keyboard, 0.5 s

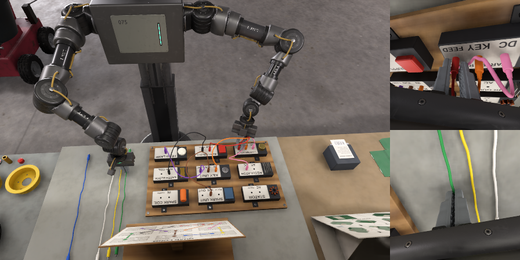R -327 1002 540, 0 100 -1, -100 0 -4, 3. L 222 965 652, -17 89 -43, 93 0 -37, 15. Base. Camera 1032, 0 79 62, 100 0 0

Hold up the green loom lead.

R> a11 r126 w15 q12 x2 L> d6 r39 w15 i1 z9
